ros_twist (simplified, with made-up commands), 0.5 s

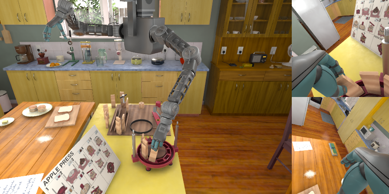R 602 -198 1525, 0 0 -100, 100 0 0, 96, tips 15 -12 123, 21 106 124, 4 106 125, -13 107 122. L 525 587 1027, 4 -14 -99, -93 -36 1, 13, tips 15 -32 124, 24 -61 125, 7 -60 125, -10 -43 56. Base. Camera 1124 1054 1692, -67 -60 -44, -67 74 0

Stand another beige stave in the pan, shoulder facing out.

right_twist: {linear: {x: 0.000, y: 0.000, z: 0.000}, angular: {x: 0.00, y: 0.00, z: 0.00}}
right_gripper: {position: 0.096}
right_thumb: {thumb_x: 0.000, thumb_y: 0.000, thumb_z: 0.000}
right_index: {index_x: 0.000, index_y: 0.000, index_z: 0.000}
right_middle: {middle_x: 0.000, middle_y: 0.000, middle_z: 0.000}
right_ring: {ring_x: 0.000, ring_y: 0.000, ring_z: 0.000}
left_twist: {linear: {x: 0.009, y: -0.025, z: -0.018}, angular: {x: 0.21, y: 0.10, z: -0.02}}
left_gripper: {position: 0.001}
left_thumb: {thumb_x: -0.003, thumb_y: 0.001, thumb_z: 0.000}
left_index: {index_x: 0.000, index_y: 0.000, index_z: 0.000}
left_middle: {middle_x: 0.000, middle_y: 0.000, middle_z: 0.000}
left_ring: {ring_x: 0.000, ring_y: 0.000, ring_z: 0.000}
cmd_vel: {linear: {x: 0.000, y: 0.000}, angular: {z: 0.000}}
